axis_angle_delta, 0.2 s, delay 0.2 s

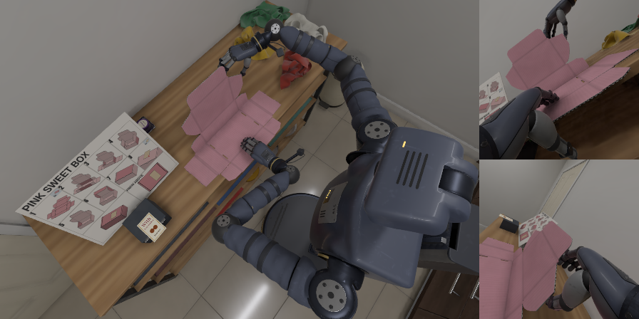R 615 -336 1043, 26 44 -86, 58 63 51, 65, tips 14 7 124, 21 87 125, 4 87 125, -12 87 121, -27 88 109. L 433 -168 841, 51 -25 -82, -80 23 -56, 96, tips 15 12 123, 21 -102 125, 4 -106 125, -13 -107 122, -28 -103 103. Base. Camera 291 208 1749, 19 -31 -93, -90 -43 -4

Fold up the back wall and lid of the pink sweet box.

right position: -3.5 3.9 -2.4; rotation: -0.32 0.64 0.70 17.4; gripper: 6.5; thumb: 0.3 0.1 0.0; index: 0.0 0.1 0.0; middle: 0.0 0.0 0.0; ring: 0.0 0.0 0.0; little: 0.0 0.1 0.0
left position: -0.1 0.1 -1.2; rotation: 0.34 0.94 -0.09 2.9; gripper: 8.6; thumb: 0.0 0.0 0.1; index: -0.1 1.1 0.2; middle: 0.0 1.8 0.2; ring: 0.0 0.0 0.0; little: 0.0 -0.1 -0.1
base: 0.0 0.0 0.0
